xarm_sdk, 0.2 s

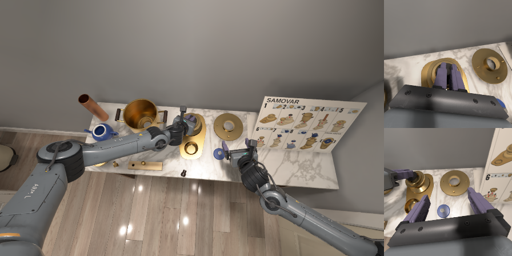R 444 -164 178, 75 15 -65, 20 -98 0, 92. L 579 38 105, 68 -26 -68, -36 -93 0, 13. Base. Head 5 69. Camera 216 4 917, 36 3 -93, 8 -100 0
right.set_servo_cartesian([444.3, -164.4, 177.6, 179.8, -49.8, 11.6])
right.set_gripper_position(829)
left.set_servo_cartesian([579.4, 38.3, 105.4, 180.0, -47.0, -21.1])
left.set_gripper_position(114)
base.move(0.0, 0.0, 0.0)
head.move(4.6, 68.8)

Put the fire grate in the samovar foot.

right.set_servo_cartesian([444.5, -164.2, 177.7, 179.8, -49.8, 11.6])
left.set_servo_cartesian([579.4, 38.3, 103.4, 180.0, -47.0, -21.1])
left.set_gripper_position(4)
base.move(0.0, 0.1, 0.0)
head.move(4.5, 68.8)
